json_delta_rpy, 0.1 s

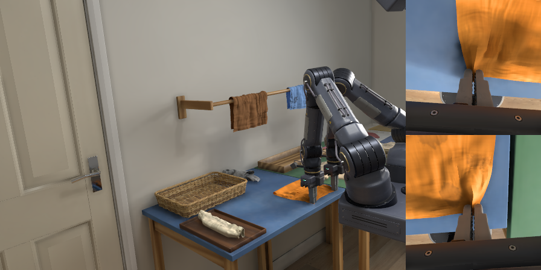R 358 -147 13, 0 0 -100, -1 -100 0, 3. L 356 33 14, 0 0 -100, 0 -100 0, 3. Base. Camera -456 1273 631, 76 -62 -20, -64 -76 -9

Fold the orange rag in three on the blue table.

{"right": {"position": {"x": 0.5, "y": 0.5, "z": 0.0}, "grip": 0.05}, "left": {"position": {"x": -0.4, "y": -0.7, "z": 0.0}, "grip": 0.05}}
